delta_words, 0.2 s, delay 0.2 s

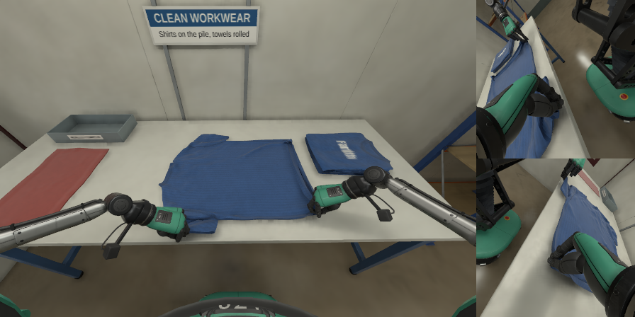R 288 566 287, 1 100 0, -100 1 8, 0, tips 14 44 125, 23 45 124, 6 55 126, -10 43 56, -22 42 51. L -193 567 205, -1 100 1, -100 -1 -4, 0, tips 15 -42 125, 23 -45 124, 7 -50 126, -10 -43 56, -22 -41 51. Base. Head 0 43. Camera 1408, 0 71 71, 100 0 0

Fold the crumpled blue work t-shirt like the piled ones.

R right 8 up 7t508542472i493483490m498476485r500500500l500500500 L left 6 up 15 near 14 tipaway 0t506457472i492518490m496523485r500500500l500500500 E499500
